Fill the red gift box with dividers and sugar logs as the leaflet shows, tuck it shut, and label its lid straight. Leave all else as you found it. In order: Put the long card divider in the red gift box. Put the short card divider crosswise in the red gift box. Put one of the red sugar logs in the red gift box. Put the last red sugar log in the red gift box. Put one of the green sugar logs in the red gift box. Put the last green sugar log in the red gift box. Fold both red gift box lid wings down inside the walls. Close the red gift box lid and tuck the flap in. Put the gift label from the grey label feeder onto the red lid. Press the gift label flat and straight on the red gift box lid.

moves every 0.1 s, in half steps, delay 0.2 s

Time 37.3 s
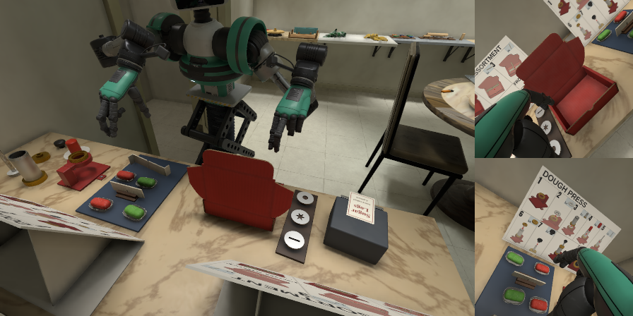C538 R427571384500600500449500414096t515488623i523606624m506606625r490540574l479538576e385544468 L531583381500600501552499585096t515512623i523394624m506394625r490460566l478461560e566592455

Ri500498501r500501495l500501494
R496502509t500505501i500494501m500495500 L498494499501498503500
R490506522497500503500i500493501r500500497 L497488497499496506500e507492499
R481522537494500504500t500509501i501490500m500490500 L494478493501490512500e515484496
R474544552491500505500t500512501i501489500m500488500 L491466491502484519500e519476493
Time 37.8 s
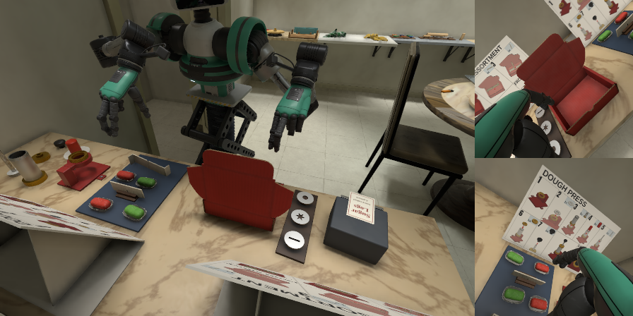C538 R426572386499600499449499414094t515492624i523599626m506602625r490540566l479539560e383545469 L530582381498600501551500586096t515512623i523394624m506394625r490460566l478461560e566592455

R472564557490498507500t500513500i500489500m500488500 L488456488503480523500e513478486
R472574556490498507500t500511500i500488500m500488500 L489450486502478525500e505486480
R479570545494500504500t500510500i500491500m500488500 L490450484501476527500
R486550531497500503500t500504500i500495500m500495500 L490452484503476528500
R493528516t500503500i500498500m500496500 L490452484503476528500
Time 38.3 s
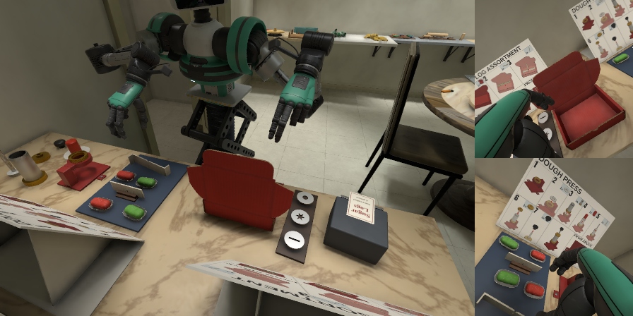C538 R420587399495599490450489414059t515509625i524582626m506584625r490540566l479539560e370555480 L527570377478598501533507594096t515512623i523394624m506394625r490460566l478461560e568587451

Rt500503500 L489452486503476528500i500502501
Rt500500499i500499500m500499500 L487452485503476528500t500498500i500504501m500501500
Rt500508499i500495499m500496499r500500499l500500499 L485454484503476528500t500491503i500507502m500505501r500500498l501500498
Rt500502500i500499500m500499500r499500500l501500500 L481460478501476527500t500498501i501503500m500503500r499500500l501500500
Ri500501500r499500500 L474468470501478527500t500495501i501505500m500507500r500500501
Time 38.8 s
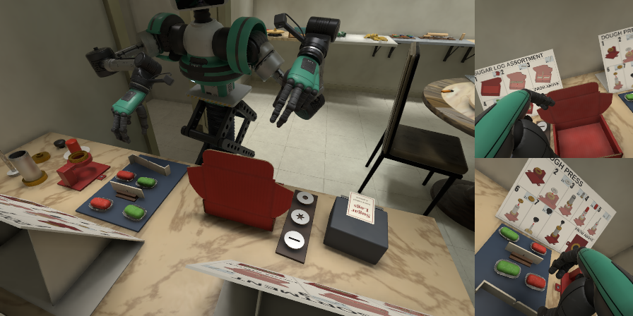C538 R419591401494599490450488414050t515514624i524578625m506579625r490540566l479539560e369556482 L523558373455589496509509599096t515509624i523399626m506395626r490460566l479461560e567585445

L463478461503478528500t500492500i500509500m500510500r500500501
L454488452503476528500t500488500i500511500m500511500
Rr501500500 L449494448501476527500t500490500i500510500m500511500
L447496447501476527500t500490500i500510500m500512500
L449496448504476526500t500489500i500511500m500512500
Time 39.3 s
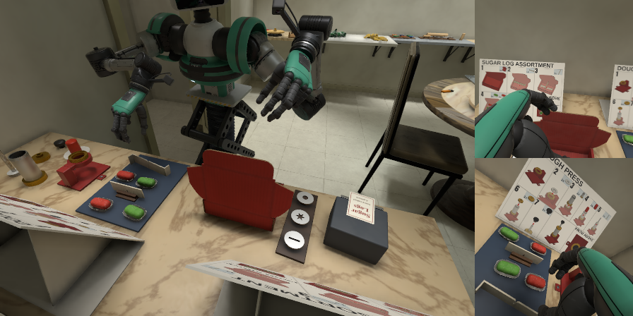C538 R419591401494599490450488414049t515515624i524579625m506579625r490540566l479539560e369556482 L512552362436576486486507599070t515496625i524412626m506410626r490460566l479461560e565583440

L451496449502478525500t500490500i500511500m501512500
L461498460502482521500t500491500i500506500m501511500
L472498474500486515500t500491500i500506500m500506500
L484498486t500498499i500504499m500503499
L494500495498498504500t501485497i499511498m499509497r500500498l500500498
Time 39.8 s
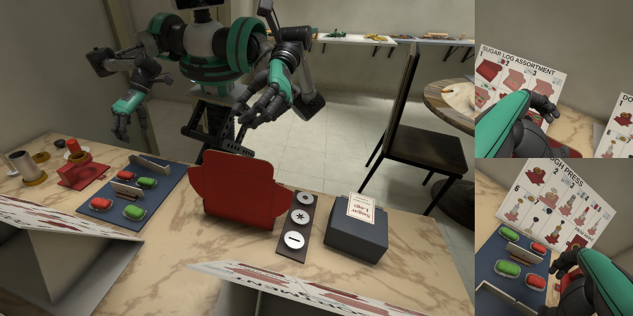C538 R419591401494599490450488414049t515515624i524579625m506579625r490540566l479539560e369556482 L500551350426563475468500595040t515481625i524426626m507427626r490460566l479461560e563582435

Lt500499500i500501500m500501500r500500499l500500499
Lt500490498i500504499m500504499r500500499l500500499
Lt499505501i501496501m500496501r500500501l500500501
R499500502
R497500503 Li500496501 B500501501
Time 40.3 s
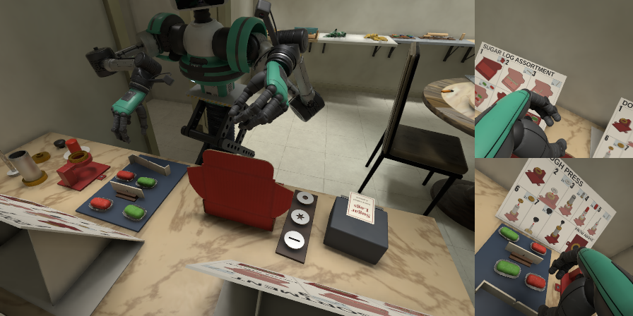C538 R419591401494599490450488414049t515515624i524579625m506579625r490540566l479539560e369556482 L499551349425561474467500595025t515472623i524432625m506432624r490460565l479461559e563582435

R494500504 B499502501
R492498503500502500500 B499504501
R489498504 B499505502
R485498504 B499506503
R481500507 B498506503
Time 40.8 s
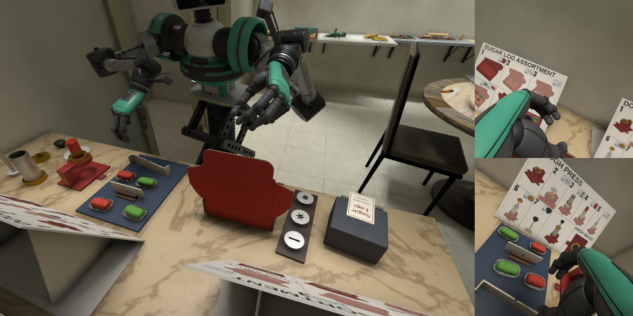C538 R419591401494599490449488415049t515515624i524579625m506579625r490540566l479539560e369556483 L501551349426561474467500594034t515478624i524429626m506429625r490460566l479461560e564582435

R478500510500502500500 B498507503
R477500512 B498508504
R473498510500502500500 B498510505
R473498510500502500500e482492520 B497511505
R471500511 B497512505
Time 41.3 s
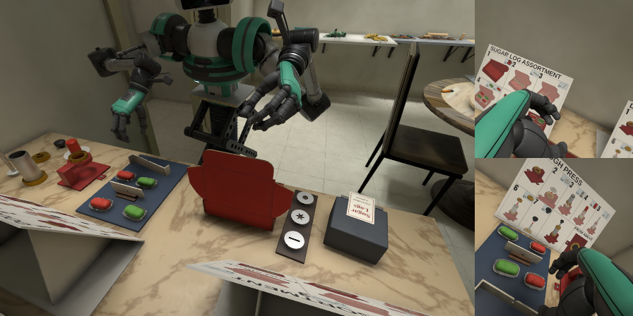C538 R418591401494599490450488414049t515515624i524579625m506579625r490540566l479539560e370557484 L508551348426562473466500594034t515478624i524429626m506429625r490460566l479461560e569582435

R467500514500502500500 B497512506
R465500515500504500500 B497513507
R463498514 B497514507
R460498515500502500500 B497514507
R460500515500502500500 B496515507
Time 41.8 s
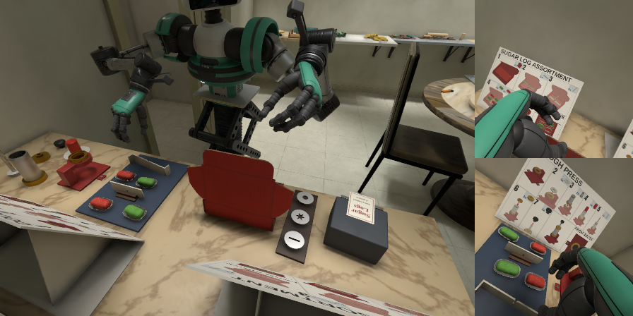C538 R418591401494599489450488415049t515515624i524579625m506579625r490540566l479539560e372556487 L518551347427562471464500593034t515478624i524429626m506429625r490460566l479461560e578582435

R458500516500504500500 B496516507
R457498518500504500500 B496516507
R457500518500504500500e479488537 B496516508
R455500517e481490537 B496517508
R454498519500504500500e483494538 B496517508
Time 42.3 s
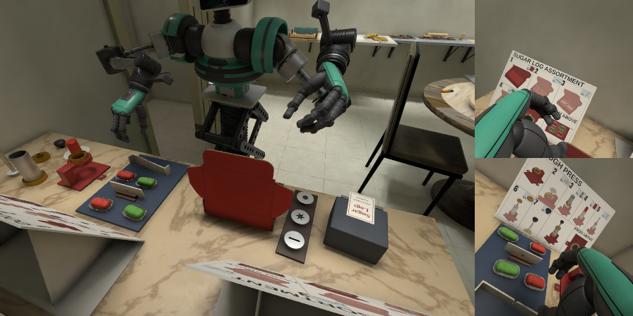C538 R418591401494599489449488415049t515515624i524579625m506579625r490540566l479539560e375555491 L531551345427561469461500592034t515478624i524429626m506429625r490460566l479461560e588582435

R455500517 B496517508
R454500519500504500500 B496517508
R452500518 B496517508
R452500518500504500500 B495517508
R454498519 B495517508
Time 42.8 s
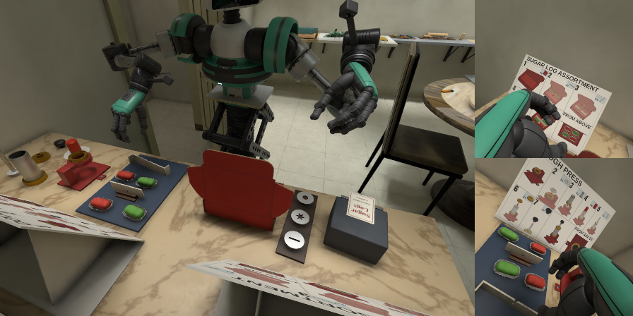C538 R418591401494599489449488415049t515515624i524579625m506579625r490540566l479539560e380554495 L544551344428561467458500591034t515478624i524429626m506429625r490460566l479461560e599582436

R456498519500504500500 B496517508
R457500518 B496517508
R456502515502502501500 B496516508
R456500515502504501500 B496515507
R458498516 B497515507
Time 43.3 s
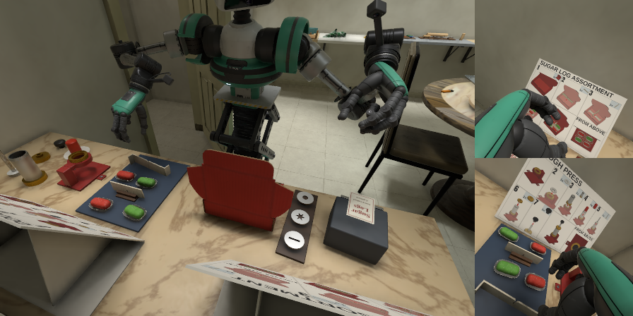C538 R418591401494599490450488414049t515515624i524579625m506579625r490540566l479539560e387553500 L558551344429561465456500590034t515478624i524429626m506429625r490460566l479461560e610582437

R459498517500502500500 B496515507
R462498516500502500500 B496514507
R465500515500504500500 B497513506
R467500514 B498513506
R466500511500502500500e495488524 B497512506
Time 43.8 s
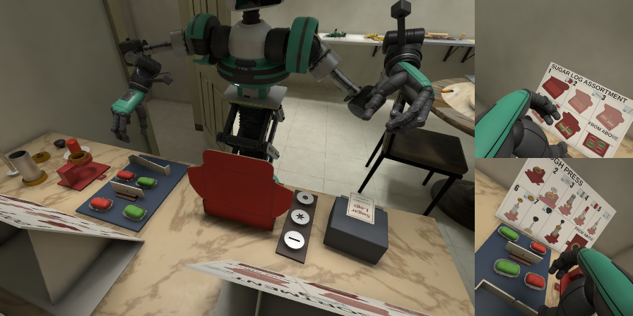C538 R418591401494599490449488415049t515515624i524579625m506579625r490540566l479539560e393552503 L570551344430561463454500589034t515478624i524429626m506429625r490460566l479461560e620582438

R471500511500502500500 B497511505
R475498511 B497510504
R475498511500502500500 B498509504
R477500507 B498508504
R480500506500502500500 B499507504
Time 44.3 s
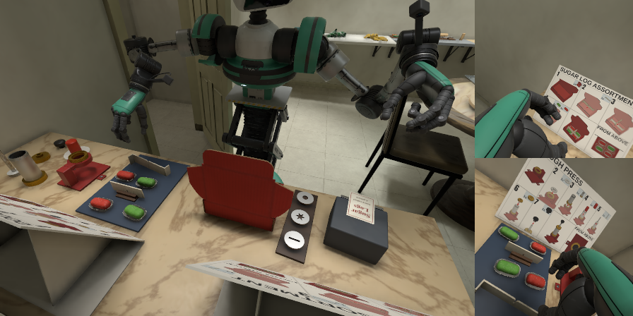C538 R418591401494599490449488415049t515515624i524579625m506579625r490540566l479539560e398550506 L579551344431561462452500588034t515478624i524429626m506429625r490460566l479461560e627582439

R484500506 B499506503
R489500506 B499505502
R489500506 B498504502
hold
R495500502 B500501501
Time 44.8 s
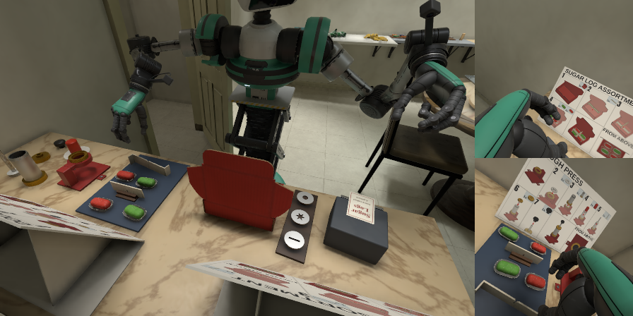C538 R419591401494599490450488414049t515515624i524579625m506579625r490540566l479539560e400549507 L583551344431562461451500587034t515478624i524429626m506429625r490460566l479461560e630582440

hold
hold
hold
hold
R502508501t500502500i500498500m500498500
